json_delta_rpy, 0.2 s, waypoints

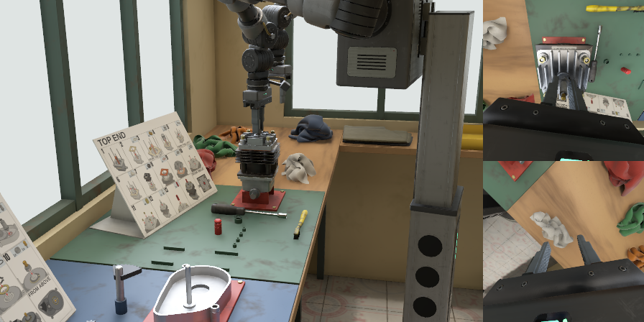R 489 -311 1083, 0 0 -100, 98 -20 0, 52. L 426 -13 1045, 0 0 -100, 2 100 0, 20. Base. Camera -250 1547 1435, 41 -87 -28, -91 -42 -1

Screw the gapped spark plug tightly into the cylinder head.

{"right": {"position": {"x": 0.1, "y": -0.3, "z": -0.1}}, "left": {"position": {"x": 0.1, "y": 0.1, "z": 0.0}, "rotation": {"roll": 0.0, "pitch": 0.0, "yaw": 0.1}, "grip": 0.32}}
